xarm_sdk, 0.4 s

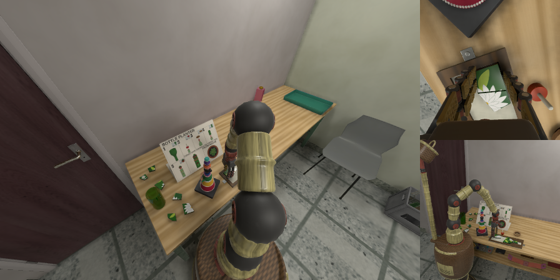R 371 -309 36, 1 0 -100, 95 -31 1, 51. Base. Camera 38 135 891, 54 -46 -70, -64 -77 0
arm.set_servo_cartesian([371.0, -308.7, 35.5, 179.6, 0.0, 71.9])
arm.set_gripper_position(327)
base.move(0.0, 0.0, 0.0)

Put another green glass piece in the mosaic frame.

arm.set_servo_cartesian([370.9, -308.5, 35.9, 179.5, 0.1, 71.9])
arm.set_gripper_position(424)
